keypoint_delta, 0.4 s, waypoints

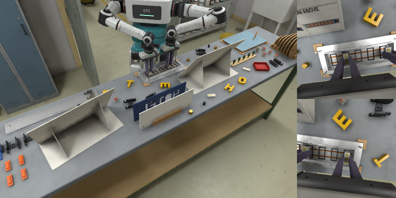R -1 894 1150, 0 100 0, -86 0 -51, 21. L 144 894 1235, 0 100 0, -86 0 -51, 21. Base. Camera 940, 0 71 70, 100 1 0

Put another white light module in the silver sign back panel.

R501514501481500490517500511 L500514502518500509482500489 B500500500
